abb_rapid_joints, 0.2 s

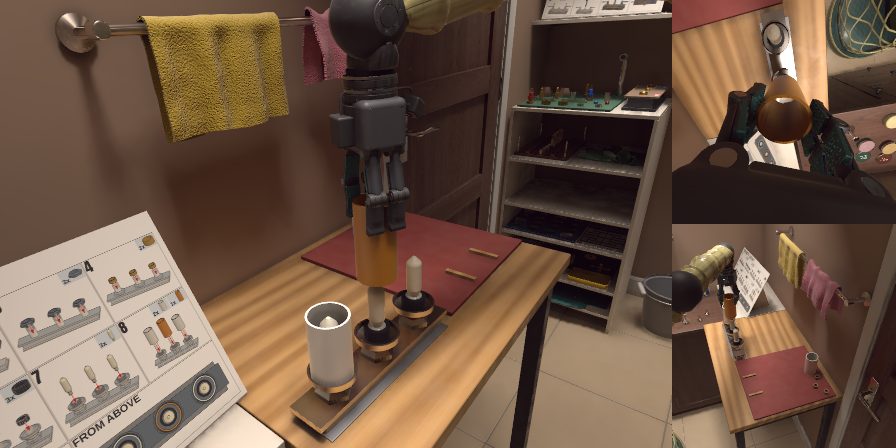R joints 137 13 59 92 -44 -77 7, 696 84 1092, 0 -1 -100, -80 60 0, 56. Torso joints 501. Camera 444 556 1315, 50 -76 -41, -85 -53 -6
MoveAbsJ [136.8,13.2,58.9,91.8,-44.0,-76.8,7.0], vmax, fine, tool0;
g_MoveTo 56.4;
Set_torso [500.6];

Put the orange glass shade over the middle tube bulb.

MoveAbsJ [135.9,12.9,58.0,92.7,-44.6,-74.9,7.3], vmax, fine, tool0;
g_MoveTo 45.0;
